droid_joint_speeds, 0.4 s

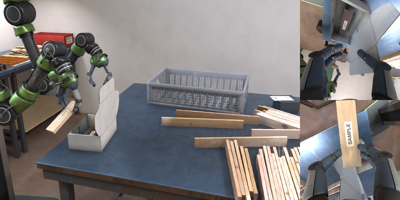R joints -5 10 135 -20 -112 -158, 461 -213 247, -6 6 -100, -87 49 8, 39, tips 0 -28 145, 12 26 146, -12 31 146. L joints -8 10 131 11 -93 -145, 513 72 262, 7 -51 -86, 98 17 -2, 35, tips 0 27 145, 12 -25 147, -12 -26 146. Torso joints 639. Base. Camera 909 -1401 717, -9 94 -34, 100 10 -1

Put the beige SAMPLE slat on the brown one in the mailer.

[-0.75, 0.17, -0.35, -0.41, 0.04, -0.05, 0.81, 0.000, 0.000, 0.000, 0.000, 0.000, 0.000, 0.000, 0.000, 0.000, 0.34, -0.01, -0.20, 0.32, 0.21, -0.11, 0.72, 0.000, 0.000, 0.000, 0.000, 0.000, 0.000, 0.000, 0.000, 0.000, 0.000, 0.000, 0.000, 0.000]
